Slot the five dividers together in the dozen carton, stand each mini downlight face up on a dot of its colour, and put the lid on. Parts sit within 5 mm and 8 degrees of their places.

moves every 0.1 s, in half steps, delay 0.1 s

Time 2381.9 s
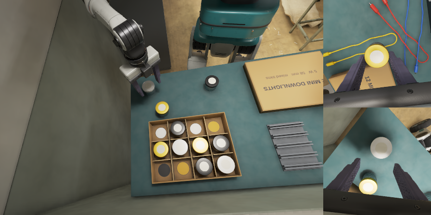C566 R463635330499600499577501564080e424575392 L664627314501600500494500400056e692567384

R486534524504498500500 L370502474500474502500
R494522508 L370502476500474502500
L370500476500474502500
L372500476500474502500e454500387
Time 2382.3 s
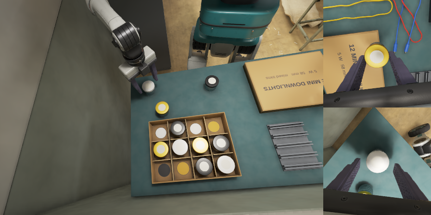C566 R460641335499600500576500565080e422576400 L635627308501600501513500401056e689567363

Re500496498 L372500476498474502500e440496389
L372500476498474502500e428496391
L370498476500474502500e416498395
L370500476500474502500e402498402
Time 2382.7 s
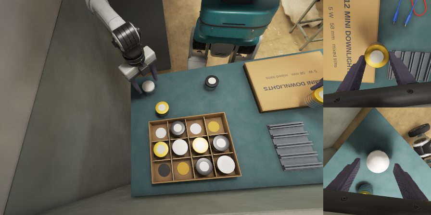C566 R460641335499600500576500564080e422575399 L607627303501600500532500405056e676567338

L372502476498474500500e398500414
L372500474498474502500e391494426
L370498474498474502500e389494438
L370498474498474502500
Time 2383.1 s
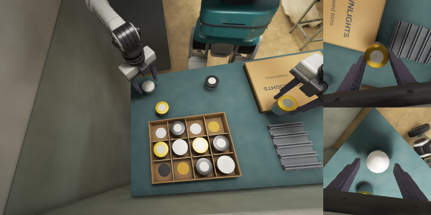C566 R460641335499600501576500564080e422575399 L578627297501600501550500413056e653566318

L372500474498474502500
L372500474498474502500
L374500476498476500500
L380500476498476500500
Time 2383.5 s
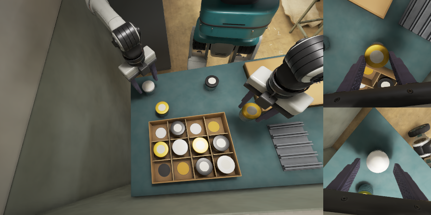C566 R460641335499600501576500564080e422576399 L550627292501600501566500425056e626566309

L394500478498478502500
L422500481498484502500
L450498487498490502500
L476498492
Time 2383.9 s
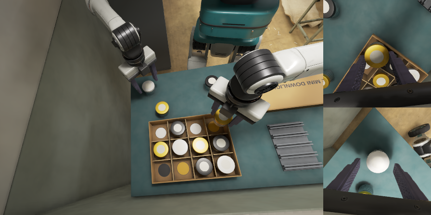C566 R460641335499600501576500564080e422576399 L529627289501600501576500435056e602565309

L492500496
hold
hold
R500504500 L502516498
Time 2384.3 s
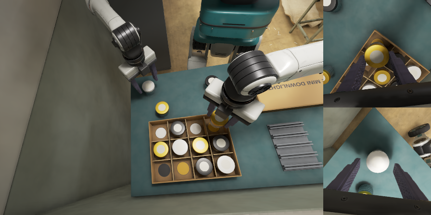C566 R460641335500600501576500564080e422576399 L527627288500600500576500436056e599565309

R502508500 L502534498500498500500
R504512500 L500550498
R502512500498500498500 L500558498
R500512500 L500552498
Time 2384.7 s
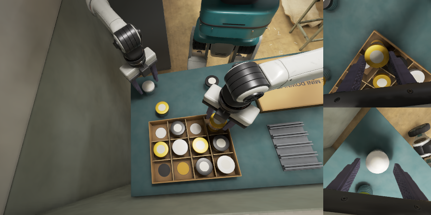C566 R461643335500600500576500564080e422576399 L527635288500600500577500436056e599568309

R500510500 L500540500
R500510500 L500526500
R500508500500500500467 L500516500500500500510
R500504500 L500508500500500500509
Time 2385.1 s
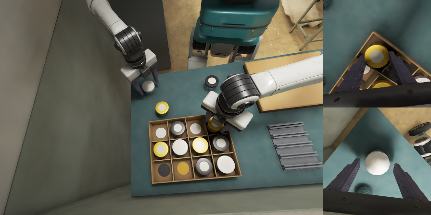C566 R461645335500600500576500564080e422577400 L527643287500600500577500436056e599573310

hold
hold
hold
hold
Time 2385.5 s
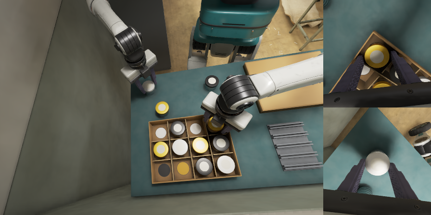C566 R461645335500600500576500564057e422577400 L527644288500600500577500436065e599574310

L500496500
R500496500 L500480500
R500490500 L506462502500500500515
R500484500 L534454511
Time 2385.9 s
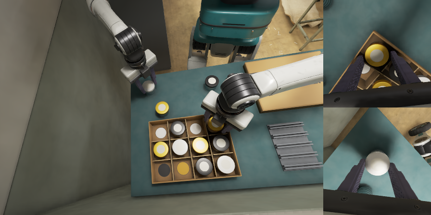C566 R461645335501600500576500564056e422577400 L527641288500600500577500436065e599573309

R500480500 L568456521
R502474500 L597470530
R500470500 L613488538502498500500
R500468500 L621498540
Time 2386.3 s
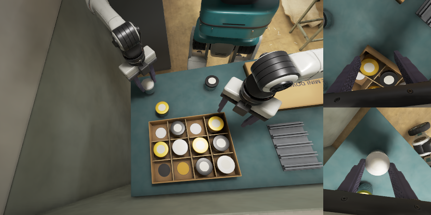C566 R461640335501600500576500564056e422576400 L543633293500600499577500436080e614569308

R500464498 L623502540502498498500
R502462492 L623502540
R504462482 L621500540
R509470470502498502500 L621502540502498500500
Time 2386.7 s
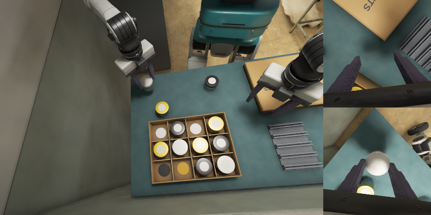C566 R461632334501600500577500564056e422574399 L570633301500600499578500437080e641569312

R511478462500496502500e511490456 L623502540e611494570
R511486456500494500500 L623502540502498498500
R509490454 L621500542
R511494454498496500500 L621502542
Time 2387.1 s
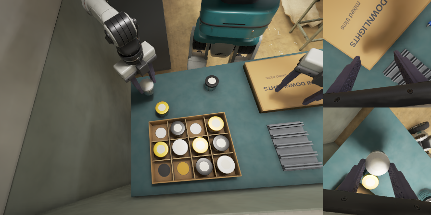C566 R463628325500600501574499567056e425572390 L596633310499600499579500439080e666568327

R513496452498494502500 L621502542502498498500
R511498452 L621500542
R511500454500496500500 L619500542
R511500454498496500500 L619500542502498498500
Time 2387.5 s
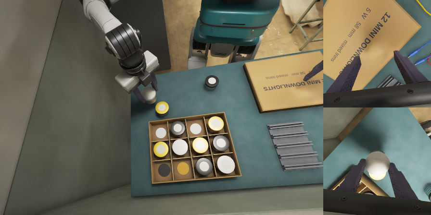C566 R466627315500600500572500569056e429572380 L622633319499600499579500439080e686568354

R511500454498496500500 L619500544
R511500452498494500500 L619500546e512496642
R511500452500494500500 L619500546e498500636
R513500454500496500500 L617500546500498500500e486504626
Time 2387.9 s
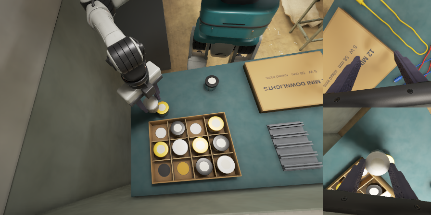C566 R468627304500600500569500572056e434572372 L648633329500600500580500440080e692566386

R513500454498496500500 L617500546e478502610
R511500454498496500500 L617500548502498498500e476500592
R509500456498496500500 L617500548
R509500460500496502500 L617500550500498498500
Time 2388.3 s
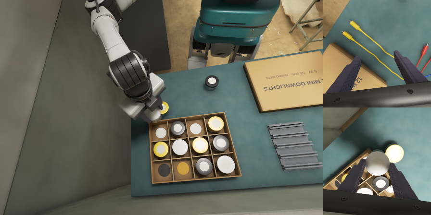C566 R471627294501600500567499574056e441571363 L674633339499600500581501441080e688567411

R509498466500496502500 L615500550e475502554
R507498470 L615500550e481502536
R506500474498498500500 L613504548502498498500e488500522
R506500478 L603512544e494502510
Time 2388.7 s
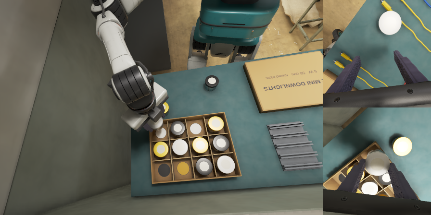C566 R473627287500600500566500575056e447571357 L699633351499600500582501442080e683567423

R506500482500498500500 L585524537
R504500486500498500500 L554532523
R502498488 L528534510
L510522502
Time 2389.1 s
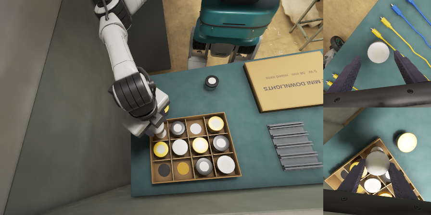C566 R474627283500600500565500576056e450570354 L715639358499600500582501443080e682568425

hold
hold
hold
R500516502 L500504500
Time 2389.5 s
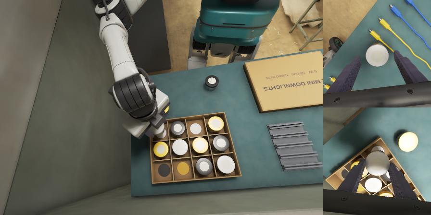C566 R474627283500600500565500576056e451570354 L715641358500600500582500443080e682568424

R500536502 L500508500
R500554502 L500510500
R500560500 L500510500
R500552500 L500512500
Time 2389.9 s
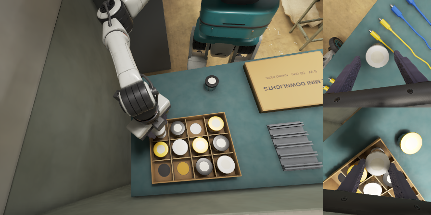C566 R474636283500600500565500576056e451573354 L715642358500600501582500443080e682568424

R500540500 L500512500
R500526500 L500510500
R500516500500498500510 L500508500498500500467
R502508500500498500508
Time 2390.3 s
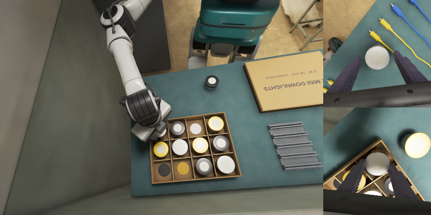C566 R474644283500600500564500576056e451578355 L715645358500600500582500443080e682569424

R500502500500500500500
R500502500
hold
hold
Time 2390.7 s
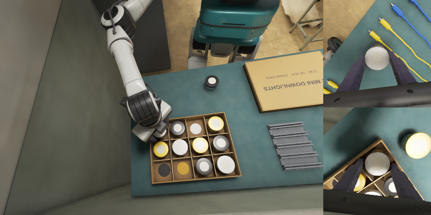C566 R474645283500600500564500577065e451578354 L715645358500600500582500443056e682569425

R500496500 L500496500
R500478500 L500480500e500500500
R496460506500498500516 L498458498e500494502
R483448532500494500500 L488432496
